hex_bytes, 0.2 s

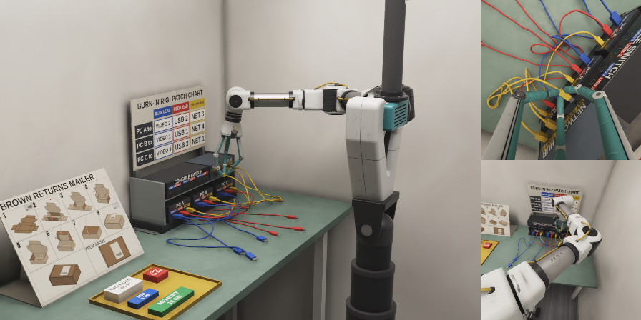R -62 634 2282, -16 99 -2, -91 -14 39, 9, tips 0 -9 199, 13 5 201, -8 3 200. Base. Camera 781, 0 25 97, 100 0 0

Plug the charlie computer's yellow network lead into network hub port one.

7F68288037F280380EF77800800800800800800800800800800800800
